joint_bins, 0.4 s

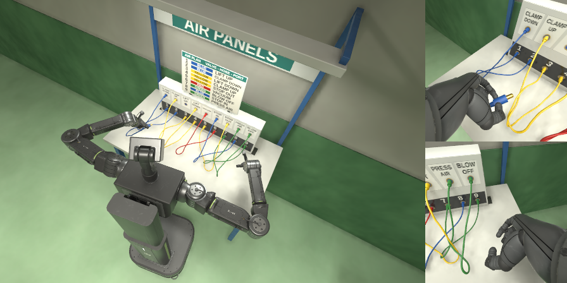R joints 86 104 -82 127 88 -65 84, 394 -374 1051, 9 62 -78, 65 -63 -42, 14, tips 14 21 91, 14 58 91, 6 37 63, -8 34 56, -17 33 50. L joints 48 79 -47 129 66 -70 116, 465 264 1023, 19 -64 -74, -60 -67 43, 3, tips 15 -27 91, 15 -48 92, 5 -38 52, -9 -37 47, -19 -36 43. Torso joints 740. Base. Camera -325 -316 2212, 58 10 -81, 31 -94 10

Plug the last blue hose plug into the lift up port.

128 129 128 129 128 128 128 45 128 128 128 128 128 128 128 128 128 128 128 128 128 128 128 198 70 79 65 162 106 167 0 128 128 128 128 128 128 128 128 128 128 128 128 128 128 128 128 128 128 128
